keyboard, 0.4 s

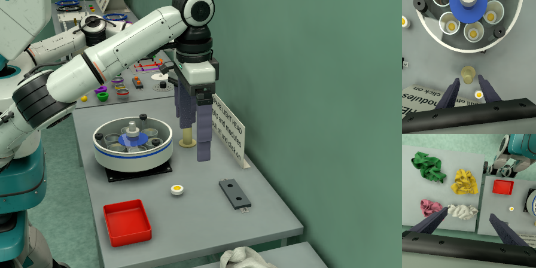R -14 463 855, 0 100 0, -27 0 96, 128. L -54 756 1552, 0 100 0, -69 0 72, 56. Camera 866, 0 47 88, 100 0 0

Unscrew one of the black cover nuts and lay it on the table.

L> a72 r36 s8 e19 x20
